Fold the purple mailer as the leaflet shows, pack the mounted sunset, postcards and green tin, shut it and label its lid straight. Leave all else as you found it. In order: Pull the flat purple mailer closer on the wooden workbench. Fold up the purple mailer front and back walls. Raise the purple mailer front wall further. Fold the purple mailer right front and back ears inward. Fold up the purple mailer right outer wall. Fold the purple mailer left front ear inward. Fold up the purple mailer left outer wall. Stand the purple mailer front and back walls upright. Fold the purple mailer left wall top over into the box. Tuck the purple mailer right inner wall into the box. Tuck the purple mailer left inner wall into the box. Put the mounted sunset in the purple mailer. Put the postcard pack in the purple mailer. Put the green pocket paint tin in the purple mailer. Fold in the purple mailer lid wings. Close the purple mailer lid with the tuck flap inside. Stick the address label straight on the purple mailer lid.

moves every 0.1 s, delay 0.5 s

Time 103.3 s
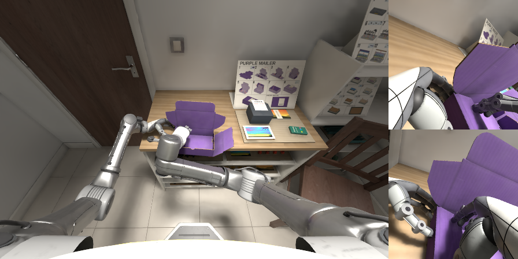C550 R482646357487597523545485588092t510497635i525604636m507606636r488602631e556629293 L475649373585536462465484408064t512489634i524410635m507409635r489409632e416633280 E500550

R499505501489491506500t500511501i500494501m500498500r500499500e516488517 Lt500498500
R499503501493489504500t500512500i500494500m500497499r500498500e519487519 Lr500501500
R499502501495488504500t500513500i500494500e521485519 Lm500503500
R499502501494488504500t500514500i501494500m500497500r500498500e521484518
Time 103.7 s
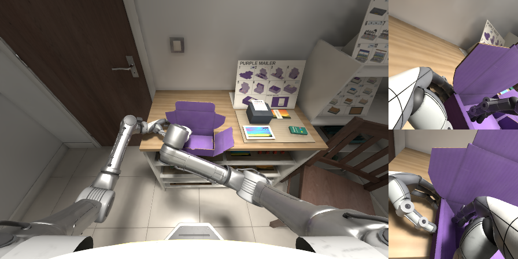C550 R482649356476597502540509591088t510500635i524604636m507603636r488602631e556630291 L475649372586536464467484407064t512490634i525410635m507410635r489410631e416633279 E500550

R500502501494489505500t500516500i501492500m500496500r500496500 Lm500503500
R499502501493489505500t500517499i501492499m500495500e509491509 Lm500503500r500502501
R499502501495492503500t500519499i501492500m500495500r500496500 Lt500501500
Rt500520498i501490499m500495499r500497500
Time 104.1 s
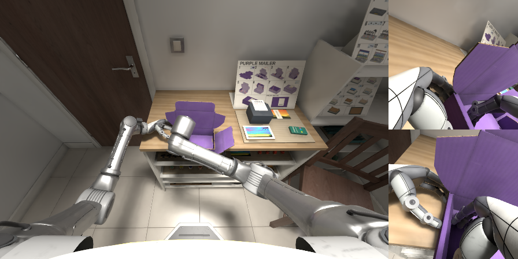C550 R480651355469594483527526593081t511503635i524600637m507601636r488601631e563625298 L475649372586536465469484406065t512490634i525409635m507409635r489409631e416634278 E500550

Rt501522498i502489500m500494500r500495500 Lr500502500
Rt501522498i502488500 Li501501500
R500500501t501522498i502490500m500497500 L503500497m500504500r500502500
R501500500500497501500t501523497i502490499 L501500497499496500500
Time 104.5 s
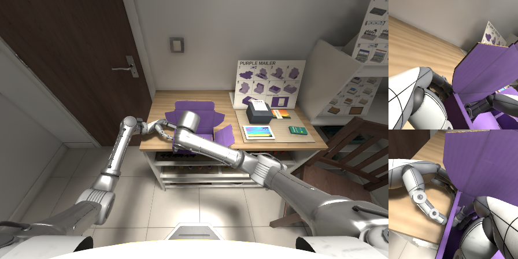C550 R479652355468590470510535593071t512508635i523594636m507596635r488597631e569620303 L475649372586537465469484406064t512489634i525408635m506408635r488409631e416634278 E500550

R502499499501495501500t501522497 L499500498499490500500t500501500r500501500
R502499498502493501500t500514499i502497500m500501500 L498500498499487500500
R502498498502493500500t499504500i502503500m500503500 L497500498499486500500
R502499498501495500500t498498500i501506500m500504500 L497500497499485501500i499501500
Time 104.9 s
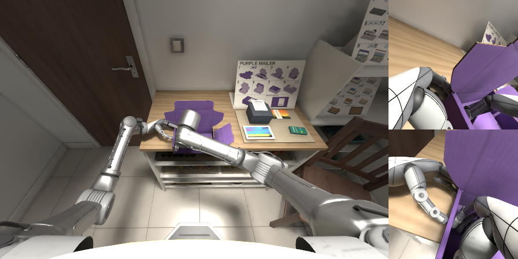C550 R479652355468589468508536593062t512512634i522590636m507589635r488592631e569620304 L475649373587537466470484406066t512489634i525408635m506408635r488408632e416634278 E500550

Rt500504499i501495499m500493500r500498500 L497500496499483501500i499500500
R500499499t500503500i501495500r500495500 L496500495500481501500
R500499499500500501500t500503500i501496500m500494500r500492500 L496499495500481502500t500497500i500499500r500499500e514510472
Rt500501500r500491500 L497499495499481502500m500501499e511508474
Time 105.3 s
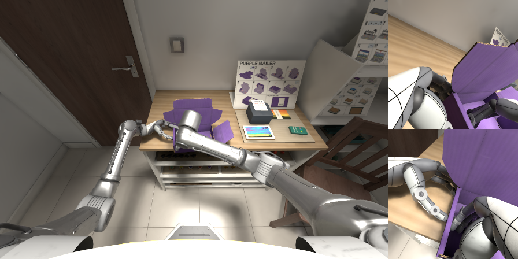C550 R480652354470590469503534594052t513519634i523584635m507588635r488591631e571620304 L473649373590537477481484403067t512491634i526408635m507408635r489407632e417637272 E500550

Ri501499500 L497499495500481501500i500501500m500501500r500501500e514507476
Rt499500500 L499498495501485502500t501496500i500503500m500499500r500502500e515505481
L502498495502491504500t500493500i500504500m500502500r500505500e512503488
L503498496502494505500t501480498i500511499m500506499e509503492
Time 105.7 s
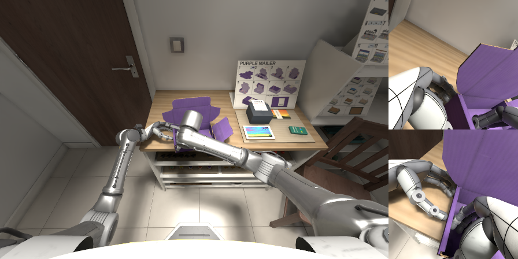C550 R481652354472591468500533594051t513518634i524585635m507585635r488589631e572619304 L471650373592538499506483402067t512492634i525409635m507410636r488409632e423642261 E500550

Rt500499500 L504498496502494505500t503467494i499518498m500511498r500506500e508503493
Rt499496500i501502500m500504501r500503501 L504497495503494505500t503465492i499520497m500513498e509502492
Rt500497500i501501500r500507500 L502496494503495506500t502471491i499518496m500513498r500505500e509502492
Rt499495500i501505500m500506500r500510500 L501496494504495507500t496521505i501492502m500498502e505501492
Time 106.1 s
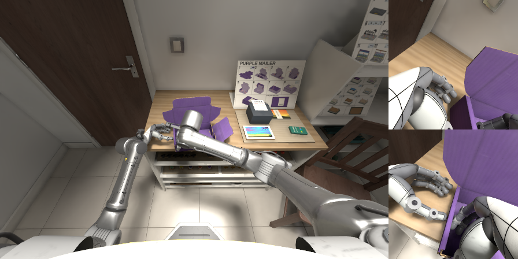C550 R481652354471591469500533595052t513517634i524586635m507584635r488581631e572619304 L468650372589541521530482406064t512490634i525409635m506411635r489409632e427644251 E500550

Ri501504500 L502496494506495508500i501490503m500497502r500506500e501500492
Ri501504500 L503496495508497510500t494531507i501487503m500494502r500503500e497500492
Ri501504500 L504495495510499511500t497517503i500499501m500500501r500503500e493500493
L505495496512501512500t498514501i500499500m500499500r500500499e489499493
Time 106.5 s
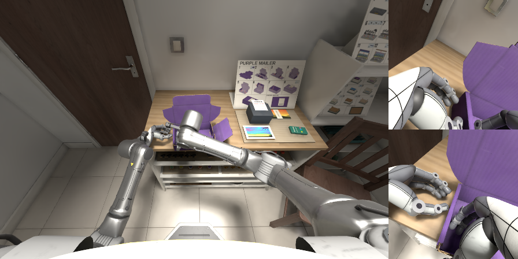C550 R481652354471590469500533594053t513516634i524586635m507585635r488581631e572619304 L469649371583547529539488409020t517460629i524427633m506422633r489415632e429645246 E500550

L506495496513502513500t498512501i500501500m500501500e487498494
L506496496513502513500e490498495
Ri503505500 L507496496513503513500t499508501
L507496497512505514500t500499500i500501500r500501501
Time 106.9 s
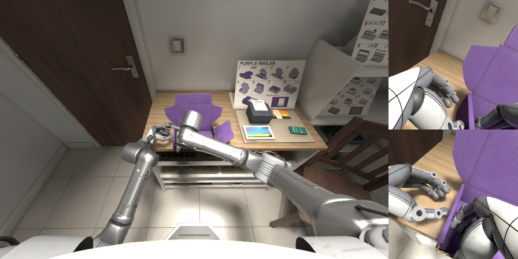C550 R481652354471590468500533594062t512512634i524589635m507590635r488591631e572619304 L468648369574554539546501411035t515473633i525422635m506422635r489421632e430646243 E500550

L507497498511505515500t501491498i500505499m500502499
Ri504505500 L507497499509506515500t500499500i500499500m500499500r500500501
L507496499507507515500i500499500m500499500
Ri503501500 L507496499504507516500
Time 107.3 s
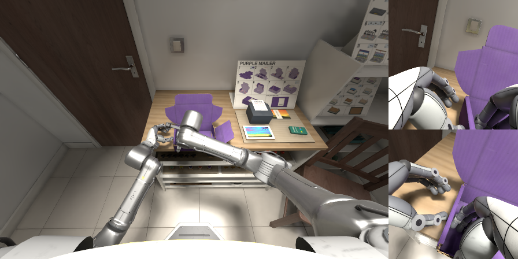C550 R481652354471590468500533594063t512511634i523589635m507591635r488591631e572619304 L469646368564560548541526413040t514478634i525422635m506422635r489421631e424645240 E500550

L507496499502507517500t499505501r500500499
Ri503500500 L507497499502507517500
L507498500501508517500t499505501
Ri502500501 L506499499500506512500t499505501
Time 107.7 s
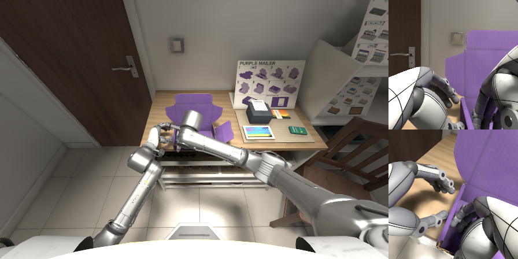C550 R481652354471590469500533594065t512511634i525593635m507591635r488591631e572619304 L470645368553565554526548416033t515473633i525425635m506423635r489422632e422644239 E500550

Ri502499501 L503499499500502505500
hold
Ri501500500
Ri501500500
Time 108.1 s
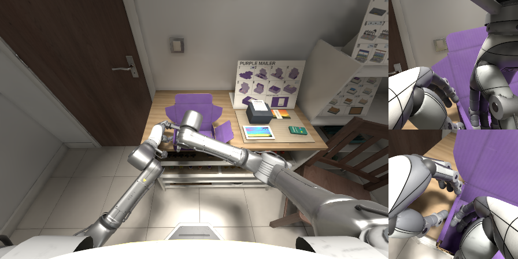C550 R481652354471590469500533594064t512511634i525593635m507591635r488591631e572619304 L472644368541575553504556417036t514475634i525423635m506422635r489421631e412642246 E500550

R499499499 Lt500499500
Ri501499499 L502500498502498502500t500497499r500503500
L503501496505496506500t501488497i500505499m500502499r500505500
L504501495506495509500t502476494i499512498m500506499
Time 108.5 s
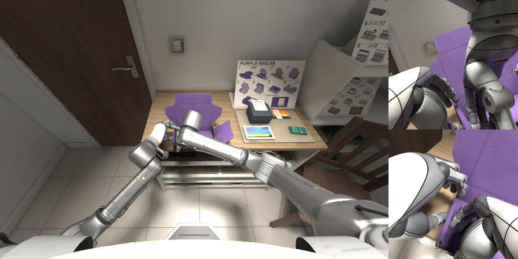C550 R481652354471590469500533594064t512511634i526591636m507591635r488591631e572619304 L473644368534579551493556417039t514478635i525423635m506422635r489421631e408639250 E500550

L504501494506494509500t504464487i498519494m500510497e524509488
Ri500499500 L503504496505495506500t505460483i498521493m500512497
Ri501499501 L503508498t502476490i499514495m500507498r500502500
Ri502499501 L503510499t498496499i500506499m500500501
L502514500t494529510i502491504m500492504r500499500
